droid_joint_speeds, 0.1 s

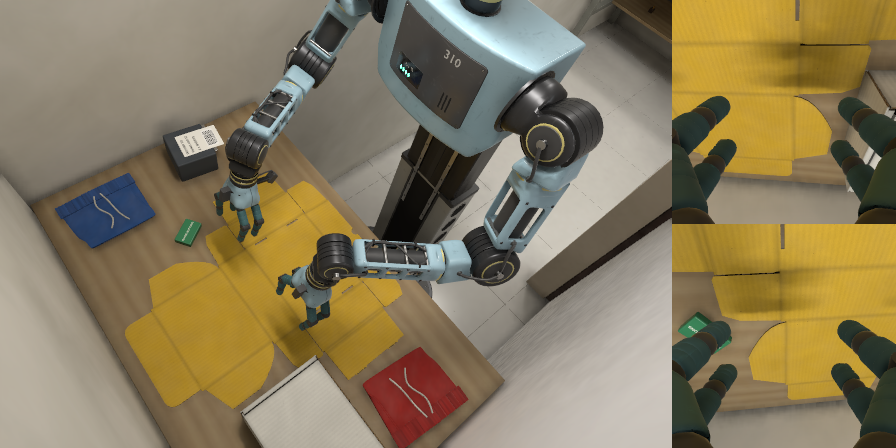R joints 7 19 -28 100 18 -82 -61, 456 -147 147, 24 10 -97, -2 100 10, 75, tips 19 -45 131, 19 46 131, -19 46 131, -19 -46 131. L joints 10 15 -33 97 15 -82 -57, 456 106 148, 24 -10 -97, 3 100 -9, 76, tips 19 46 131, 19 -46 131, -19 -46 131, -19 46 131. Torso joints 923. Base. Camera 706 371 1129, -39 -33 -86, -79 60 12

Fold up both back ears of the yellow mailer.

[0.00, 0.00, 0.00, 0.00, 0.00, 0.00, 0.00, 0.33, 0.000, 0.000, 0.000, 0.000, 0.000, 0.000, 0.000, 0.000, 0.000, 0.000, 0.000, 0.000, 0.00, 0.00, 0.00, 0.00, 0.00, 0.00, 0.00, 0.32, 0.000, 0.000, 0.000, 0.000, 0.000, 0.000, 0.000, 0.000, 0.000, 0.000, 0.000, 0.000, 0.000, 0.070, 0.000, 0.06]
